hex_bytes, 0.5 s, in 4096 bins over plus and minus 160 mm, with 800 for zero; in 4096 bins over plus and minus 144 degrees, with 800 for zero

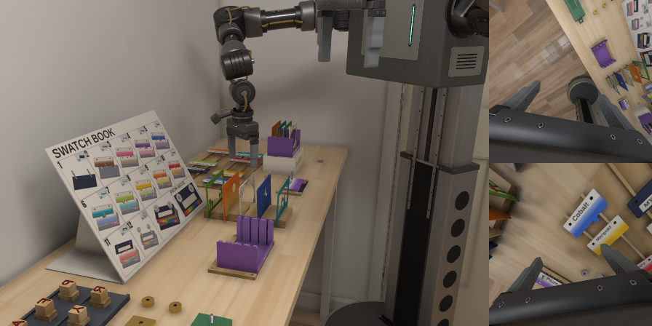R -6 402 1321, 1 100 1, -56 0 83, 110. L 166 54 746, 0 100 0, -44 0 90, 110. Base. Camera 494, 0 30 95, 100 0 0

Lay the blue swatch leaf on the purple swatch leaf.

9F99458AF8018036D500D800800800800800800000800800800
